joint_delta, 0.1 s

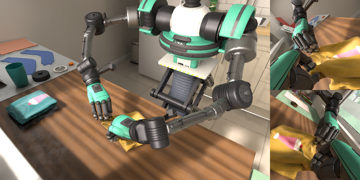R joints 91 51 -99 96 119 -29 -46, 546 -71 78, 11 26 -96, 37 88 29, 0, tips 17 47 121, 18 60 126, 4 54 124, -12 51 122, -28 53 109. L joints 64 18 -40 58 93 -84 -74, 582 42 76, -3 -28 -96, 10 95 -28, 0, tips 17 -45 121, 20 -61 126, 4 -58 125, -13 -53 122, -28 -55 109. Torso joints 217. Base. Camera 874 333 563, -64 -51 -58, -63 78 0

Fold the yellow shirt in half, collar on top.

R530521477538494525534500t502521489i501479492m501493497r500500500l500500500 L507511500509531484497500t501481490i500519493m500508496r500500500l500500500 B500500500
